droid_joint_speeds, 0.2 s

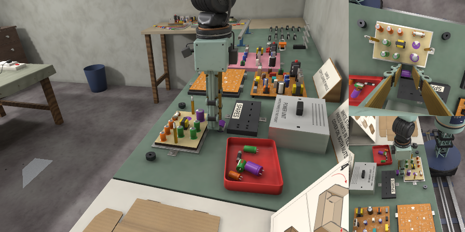R joints 41 53 97 0 30 -132, 651 -532 39, 0 0 -100, 100 2 0, 41. Torso joints 160. Camera -7 -659 417, 82 32 -48, 32 -94 -9

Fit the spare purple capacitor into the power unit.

[0.00, 0.00, -0.01, 0.00, 0.01, -0.04, 0.83, 0.000]
